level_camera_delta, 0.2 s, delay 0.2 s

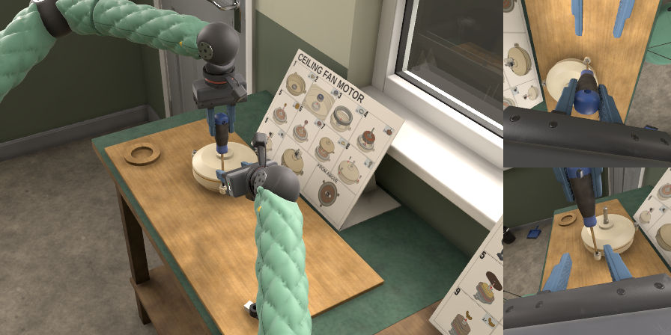R -43 773 1031, -43 41 80, 88 0 48, 52. L -71 712 1112, 0 100 1, -95 0 -31, 32. Base. Camera 936, 0 60 80, 100 0 0

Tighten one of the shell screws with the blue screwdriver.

R500500500 L501502500499596500491 B500500500
